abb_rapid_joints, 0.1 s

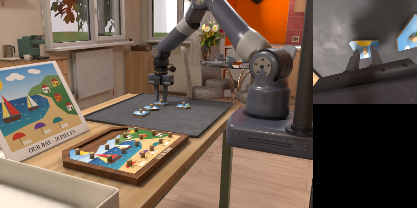R joints 20 55 71 0 55 -111, 562 -182 29, -1 1 -100, -100 -1 1, 30. Torso joints 505. Base. Camera -79 1138 376, 44 -87 -24, -89 -45 0
MoveAbsJ [20.0,54.8,71.0,0.2,54.6,-110.7], vmax, fine, tool0;
g_MoveTo 29.8;
Set_torso [505.1];
Set_base [0.0,0.0,0.0];

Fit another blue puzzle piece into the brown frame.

MoveAbsJ [19.9,54.8,71.3,-0.1,54.2,-110.4], vmax, fine, tool0;
g_MoveTo 1.9;
Set_base [0.1,-0.2,0.0];
